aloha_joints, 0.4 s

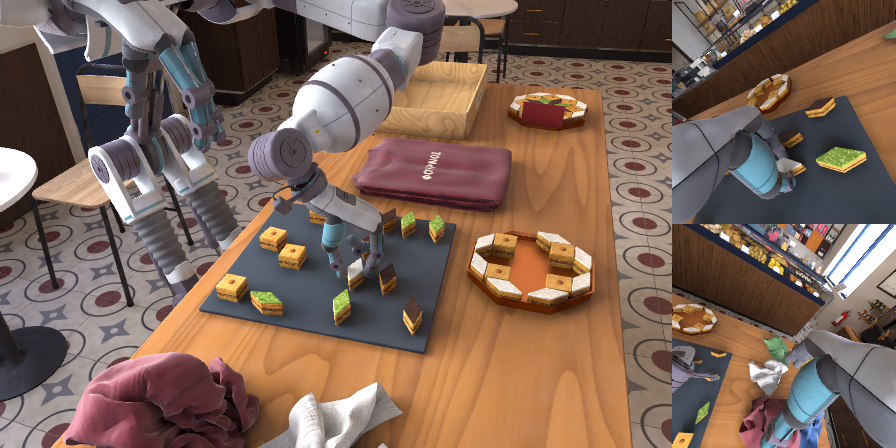R joints 25 109 11 127 -93 60 -134, 573 -391 406, 0 0 -100, 100 0 0, 119, tips 21 -14 152, 30 130 154, 6 130 155. L joints 102 9 -103 100 50 -103 134, 640 -119 38, 1 -1 -100, -76 -66 0, 13, tips 21 -34 154, 23 -79 156, 9 -55 93. Torso joints 478. Base. Camera 1122 -764 652, -53 65 -54, 79 61 -5
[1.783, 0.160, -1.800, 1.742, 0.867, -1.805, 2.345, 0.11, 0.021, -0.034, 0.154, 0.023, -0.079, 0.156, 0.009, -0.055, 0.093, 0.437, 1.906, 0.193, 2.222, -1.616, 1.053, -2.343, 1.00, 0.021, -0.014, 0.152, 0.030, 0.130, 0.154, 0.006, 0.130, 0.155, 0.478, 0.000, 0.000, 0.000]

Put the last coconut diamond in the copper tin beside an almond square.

[1.817, 0.165, -1.784, 1.765, 0.904, -1.822, 2.343, 0.00, 0.022, -0.042, 0.152, 0.024, -0.072, 0.153, 0.009, -0.055, 0.087, 0.433, 1.906, 0.192, 2.222, -1.618, 1.051, -2.341, 1.00, 0.021, -0.014, 0.152, 0.030, 0.130, 0.154, 0.006, 0.130, 0.155, 0.479, 0.000, 0.000, 0.000]
